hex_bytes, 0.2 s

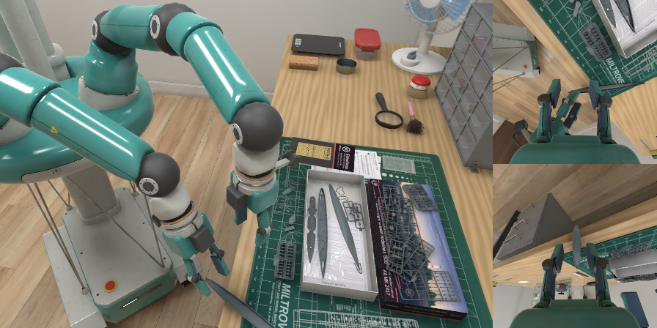R -61 602 326, 34 90 -27, 62 0 78, 40. L 12 534 392, -3 100 -1, 64 1 -77, 50. Camera 1402, 0 69 73, 100 0 0

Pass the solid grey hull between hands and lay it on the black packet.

81F81C87380080080095D8B07F37AE7F482CB5F7AB
